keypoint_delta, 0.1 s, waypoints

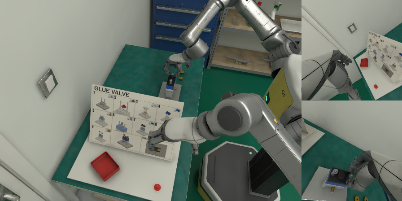R 139 818 886, 0 100 0, -86 0 52, 24, tips 15 31 133, 25 71 135, 7 72 135, -11 43 71. L 81 549 297, 0 100 0, 97 0 -23, 104, tips 9 10 133, 25 -112 135, 7 -113 135, -11 -113 131. Base. Camera 963, 2 77 64, 100 -2 0

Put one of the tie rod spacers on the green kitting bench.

R501502499495501504503501500t500502500i500498500m500499500r500500499 L500500500500501499500500499 B500500500
